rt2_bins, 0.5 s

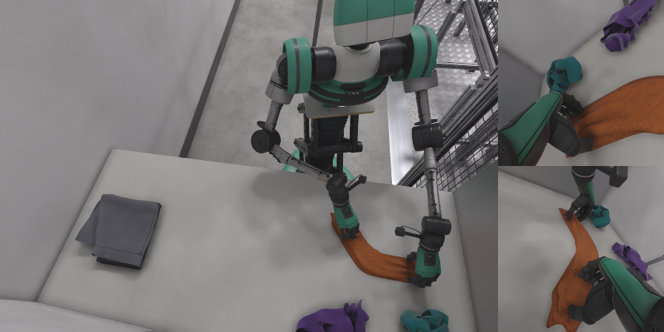R 497 -44 860, 0 1 -100, 94 35 1, 57, tips 15 11 124, 21 82 126, 4 83 125, -12 82 121, -28 85 110. L 677 146 860, -1 0 -100, -99 14 1, 51, tips 15 -13 125, 21 -80 125, 4 -80 125, -13 -79 121, -28 -81 109. Base. Camera 818 -356 1950, -49 -4 -87, 5 100 -8

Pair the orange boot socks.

0 124 126 128 128 128 128 106 128 128 128 128 128 128 128 127 128 128 128 128 128 128 128 128 128 128 128 128 128 122 128 128 128 128 128 128 128 128 128 128 128 128 128 128 128 128 128 128
